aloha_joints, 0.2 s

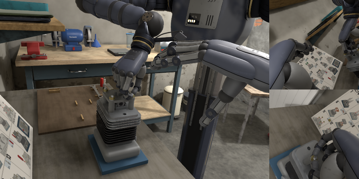R joints 84 23 -101 114 42 -78 92, 491 -1 1053, -1 1 -100, 99 12 0, 1, tips 14 35 106, 19 58 108, 7 45 62, -10 43 55, -22 42 51. L joints 51 36 -27 63 120 -87 -75, 594 198 1165, 3 -65 -76, -4 76 -65, 96, tips 15 12 123, 21 -106 124, 4 -107 125, -13 -107 121, -28 -103 103. Torso joints 842. Base. Camera 895 335 1286, -73 -58 -36, -65 76 7
[0.893, 0.620, -0.467, 1.108, 2.098, -1.513, -1.301, 1.00, 0.015, 0.012, 0.123, 0.021, -0.106, 0.124, 0.004, -0.107, 0.125, -0.013, -0.107, 0.121, -0.028, -0.103, 0.103, 1.466, 0.408, -1.761, 1.981, 0.735, -1.366, 1.607, 0.01, 0.014, 0.035, 0.106, 0.019, 0.058, 0.108, 0.007, 0.045, 0.062, -0.010, 0.043, 0.055, -0.022, 0.042, 0.051, 0.842, 0.000, 0.000, 0.000]

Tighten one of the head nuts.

[0.893, 0.619, -0.469, 1.114, 2.095, -1.509, -1.297, 1.00, 0.016, 0.012, 0.123, 0.021, -0.106, 0.124, 0.004, -0.106, 0.125, -0.013, -0.107, 0.122, -0.028, -0.105, 0.103, 1.468, 0.414, -1.764, 1.985, 0.734, -1.377, 1.608, 0.00, 0.014, 0.034, 0.106, 0.020, 0.058, 0.108, 0.007, 0.045, 0.063, -0.010, 0.043, 0.056, -0.021, 0.041, 0.051, 0.842, 0.000, 0.000, 0.000]
